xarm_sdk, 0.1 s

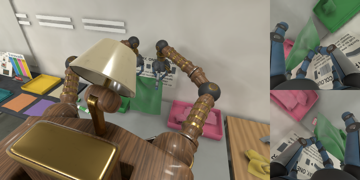R 803 -60 1249, 21 -1 -98, 1 100 0, 2, tips 0 -7 180, 116 0 177, 1 14 180, -116 0 177. L 804 136 1251, 22 -1 -98, 2 100 -1, 3, tips 0 12 177, 115 0 177, 3 -10 177, -116 0 177. Base. Camera -249 -229 1908, 75 27 -60, 34 -94 -1
right.set_servo_cartesian([803.2, -59.8, 1248.9, -179.8, 12.2, 179.3])
right.set_gripper_position(7)
right.move_thumb(0.0, -7.3, 180.0)
right.move_index(115.9, -0.1, 176.8)
right.move_middle(0.5, 13.8, 179.8)
right.move_ring(-115.6, 0.2, 176.9)
left.set_servo_cartesian([804.2, 136.3, 1250.9, -179.5, 12.5, 179.2])
left.set_gripper_position(11)
left.move_thumb(0.0, 12.0, 177.3)
left.move_index(115.5, 0.1, 177.0)
left.move_middle(3.1, -10.2, 176.6)
left.move_ring(-115.6, -0.2, 177.0)
base.move(0.0, 0.0, 0.0)

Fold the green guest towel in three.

right.set_servo_cartesian([806.4, -59.8, 1251.5, -179.9, 12.7, 179.2])
right.set_gripper_position(0)
right.move_thumb(0.0, 11.4, 168.4)
right.move_index(115.7, -0.2, 176.9)
right.move_middle(0.3, -12.1, 163.2)
left.set_servo_cartesian([807.5, 135.9, 1253.3, -179.7, 13.0, 179.5])
left.set_gripper_position(0)
left.move_thumb(0.0, -1.0, 169.3)
left.move_index(115.8, 0.1, 177.2)
left.move_middle(0.1, 8.9, 164.4)
left.move_ring(-116.1, -0.2, 177.2)
base.move(0.0, -0.1, 0.0)
